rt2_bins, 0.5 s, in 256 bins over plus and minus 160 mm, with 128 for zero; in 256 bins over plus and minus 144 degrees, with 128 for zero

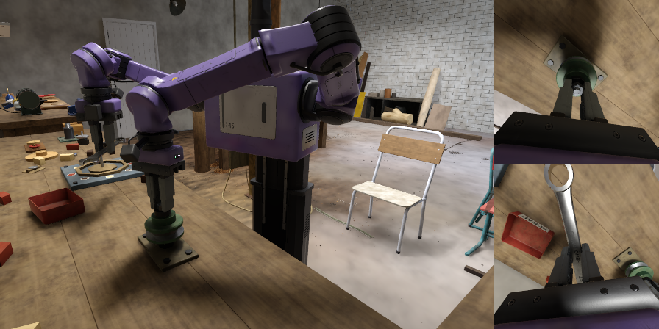R 442 -234 182, 0 0 -100, -58 82 0, 19. L 492 30 110, 0 0 -100, 16 -99 0, 18. Base. Camera 876 499 379, -79 -53 -30, -55 83 -1

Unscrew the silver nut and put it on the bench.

0 128 128 128 128 128 128 251 128 128 128 128 128 181 254 128 128 128
